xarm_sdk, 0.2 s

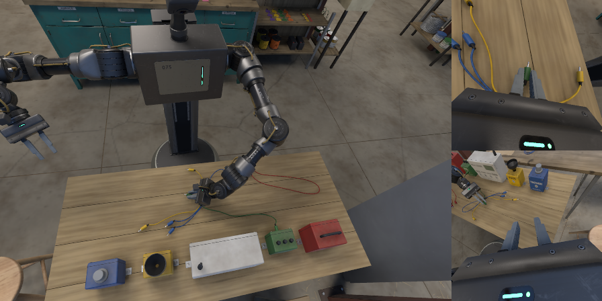R 368 -500 308, 66 39 -64, 50 -87 -1, 30. L 512 -42 33, -27 -61 -74, -92 40 0, 13. Camera 872 -89 1020, -48 23 -85, 25 96 12
right.set_servo_cartesian([368.3, -500.4, 307.6, -179.4, -50.0, 29.4])
right.set_gripper_position(236)
left.set_servo_cartesian([511.8, -41.9, 32.8, 179.9, -42.0, -113.3])
left.set_gripper_position(97)

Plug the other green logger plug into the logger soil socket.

right.set_servo_cartesian([367.9, -499.8, 308.1, -179.5, -50.0, 29.4])
left.set_servo_cartesian([522.4, -20.5, 52.7, 179.9, -42.0, -100.8])
left.set_gripper_position(1)
